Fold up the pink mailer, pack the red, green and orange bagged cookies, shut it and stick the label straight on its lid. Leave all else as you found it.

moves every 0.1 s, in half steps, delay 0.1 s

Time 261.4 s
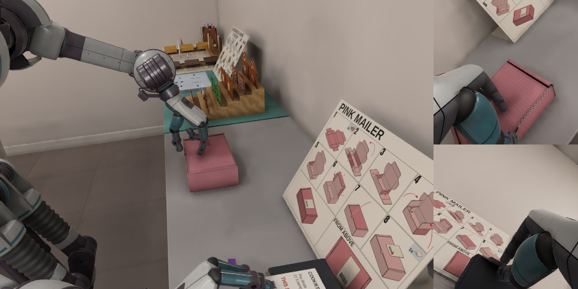C526 R507621353593534513534406505000t521546653i525568656m509554593e347637386 L468620489485599503403485520025t521474653i522410655m508446593e419580603

Ri500498499
Rt501504499i501493498m500500499
Rt502515494i503483493m500500497
Rt503526489i505475488m500499496
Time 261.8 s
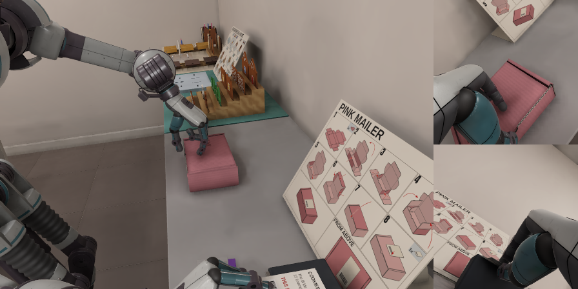C526 R507621353593534513534406505000t522547653i525565655m509554592e347637386 L468621489485599503403484520025t521474653i522410655m508446593e419580603

Rt503527488i505472486m500500496
R500504500i505471486m500500496
Rt503524490m500500496
Rm500500496
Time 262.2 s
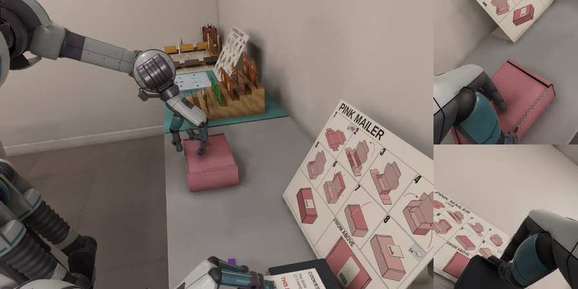C526 R507620353593534513533406505000t522550652i526565655m509554587e347637387 L468621489485599503403484520025t521474653i522410655m508446593e419580603

Rm500500496
R500504500500500502500
Rm500500496
hold
